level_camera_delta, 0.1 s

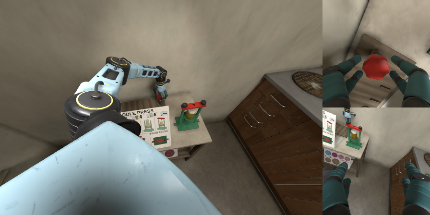R 523 297 -58, -11 58 81, 89 -31 34, 112, tips 19 -66 131, 19 66 131, -19 66 131, -19 -66 131. L -8 647 576, 0 100 0, 62 0 -78, 59, tips 18 38 131, 19 -38 131, -19 -38 131, -19 37 131. Base. Head 49 54. Camera 750, 0 81 58, 100 0 0

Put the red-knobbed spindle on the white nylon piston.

R500500500500500500500 L500500500500500500490t500495500i500505500m500505500r500495500 B500500500 E499500
